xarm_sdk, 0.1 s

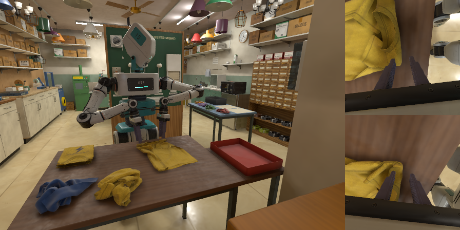R 301 -87 853, 11 10 -99, -99 -1 -12, 40. L 301 92 851, 12 -14 -98, -99 0 -12, 39. Base. Camera 1383 -437 1306, -84 48 -24, 50 87 0
right.set_servo_cartesian([301.4, -86.5, 852.8, -173.3, 5.5, -88.9])
right.set_gripper_position(265)
left.set_servo_cartesian([300.7, 91.8, 851.0, -173.2, -7.9, -90.7])
left.set_gripper_position(256)
base.move(0.0, 0.0, 0.0)

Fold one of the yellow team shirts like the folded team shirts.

right.set_servo_cartesian([300.8, -92.4, 868.8, -174.5, 4.7, -86.0])
left.set_servo_cartesian([300.6, 95.7, 868.0, -174.6, -7.2, -88.0])
